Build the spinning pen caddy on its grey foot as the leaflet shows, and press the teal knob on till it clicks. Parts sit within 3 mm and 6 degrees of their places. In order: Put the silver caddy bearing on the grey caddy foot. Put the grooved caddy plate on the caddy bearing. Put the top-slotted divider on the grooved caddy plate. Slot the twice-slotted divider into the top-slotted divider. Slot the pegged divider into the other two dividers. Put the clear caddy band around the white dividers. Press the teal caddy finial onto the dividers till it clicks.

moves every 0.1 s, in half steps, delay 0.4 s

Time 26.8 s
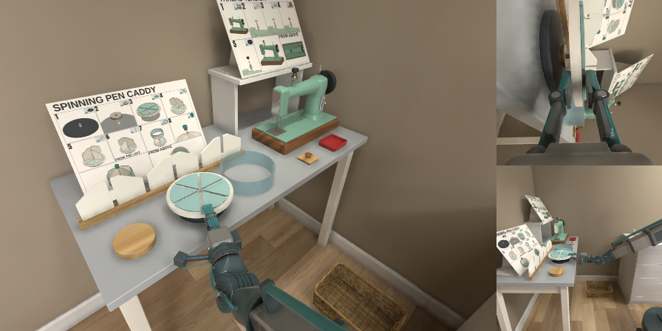C535 R478627372462500593500400500016e512614302

R500512500
R500514500
R500514500
R500512500
hold
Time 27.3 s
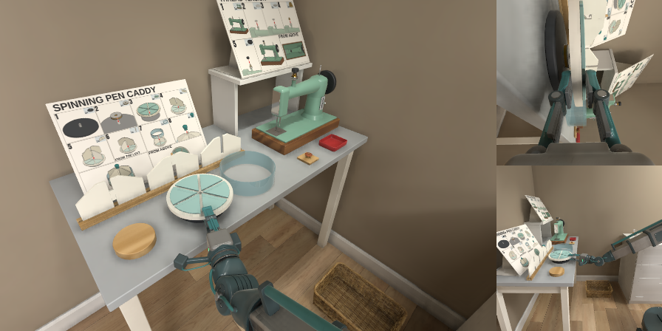C535 R477629372462500593500400500016e512616302

hold
hold
R500500500500500500515
R500500500499500499505
hold
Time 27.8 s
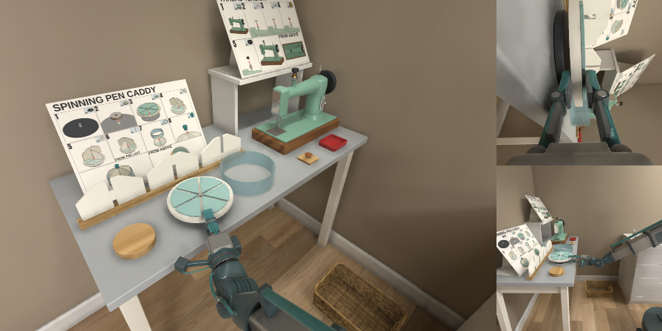C535 R477631372462499593500400499016e512618302

hold
R501500496500500500500
R507500482
R515500464
R525492446499500499500
